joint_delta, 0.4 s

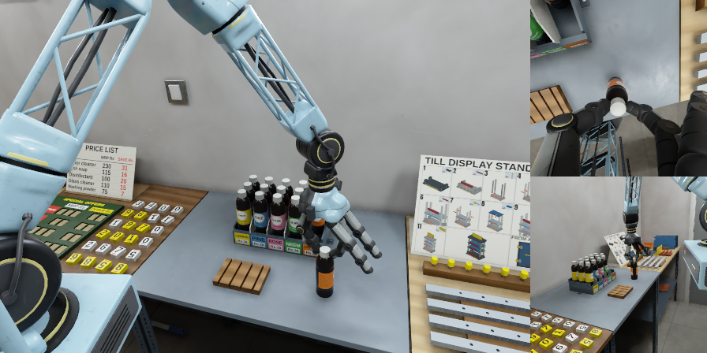R joints 29 38 -23 114 19 30 56, 448 -460 149, -5 -6 -100, -50 -86 8, 21, tips 0 -25 175, 30 118 163, 0 20 177, -30 119 161. Torso joints 606. Base. Camera -228 -406 717, 88 11 -47, 9 -99 -6

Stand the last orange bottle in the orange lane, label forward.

R502496504502494499486485t500514496i500490508m500481493r500487508 B500500500
